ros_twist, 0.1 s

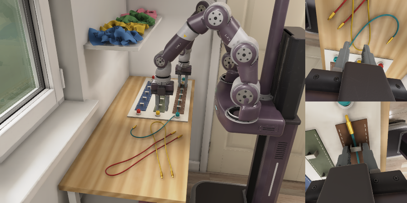R 324 -381 27, 0 0 -100, -100 2 0, 30. L 392 124 130, 0 1 -100, 100 -1 0, 30. Base. Camera 271 1200 713, 13 -88 -46, -99 -15 0

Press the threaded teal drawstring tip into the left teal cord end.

right_twist: {linear: {x: -0.003, y: -0.015, z: 0.089}, angular: {x: 0.00, y: 0.00, z: 0.26}}
right_gripper: {position: 0.030}
left_twist: {linear: {x: 0.000, y: 0.000, z: 0.000}, angular: {x: 0.00, y: 0.00, z: 0.00}}
left_gripper: {position: 0.030}
cmd_vel: {linear: {x: 0.000, y: 0.000}, angular: {z: 0.00}}
